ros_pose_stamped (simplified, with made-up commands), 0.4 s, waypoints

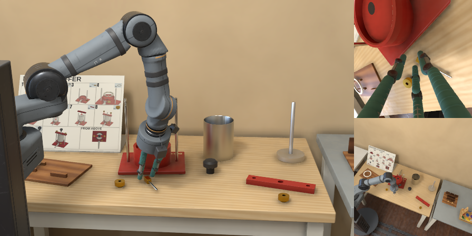R 436 -314 33, 40 25 -88, 8 -97 -24, 36. Base. Camera -1085 -572 723, 95 9 -31, 9 -100 -1
pose: {position: {x: 0.4359, y: -0.3137, z: 0.0333}, orientation: {x: -0.970, y: -0.015, z: -0.208, w: 0.125}}
gripper: {position: 0.0360}
base: {forward: 0.0000, left: 0.0000, turn_left: 0.000}

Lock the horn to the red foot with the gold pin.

pose: {position: {x: 0.4363, y: -0.3139, z: 0.0224}, orientation: {x: -0.970, y: -0.014, z: -0.208, w: 0.123}}
base: {forward: 0.0000, left: -0.0003, turn_left: 0.000}
